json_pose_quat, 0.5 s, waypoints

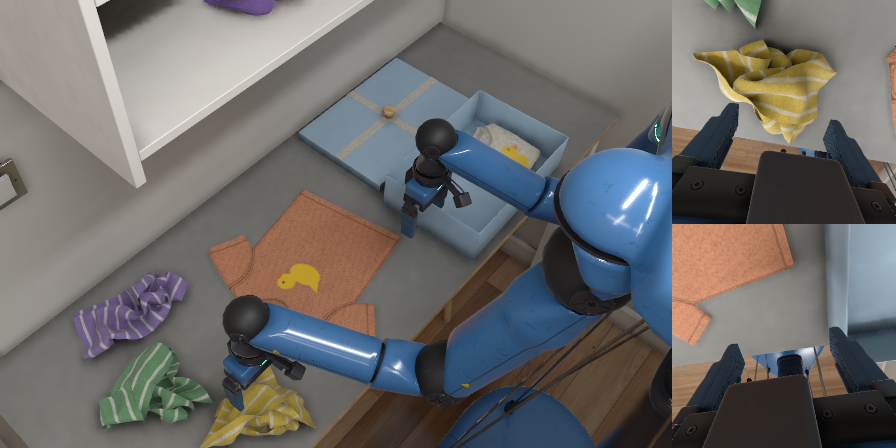R 458 -59 167, 0 0 -100, 0 -100 0, 94. L 479 416 116, 0 0 -100, 0 -100 0, 94. Base. Camera 11 778 1333, 39 -48 -79, -77 -64 1
{"right": {"position": [0.458, -0.059, 0.167], "rotation": [0.001, 1.000, 0.000, -0.001], "gripper": 0.094}, "left": {"position": [0.479, 0.416, 0.116], "rotation": [0.001, 1.000, 0.000, -0.001], "gripper": 0.094}, "base": [0.000, 0.000, 0.000]}

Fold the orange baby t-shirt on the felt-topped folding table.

{"right": {"position": [0.457, -0.060, 0.167], "rotation": [0.000, 1.000, 0.000, 0.000]}, "left": {"position": [0.478, 0.415, 0.117], "rotation": [0.000, 1.000, 0.000, 0.000]}, "base": [0.044, 0.067, 0.000]}
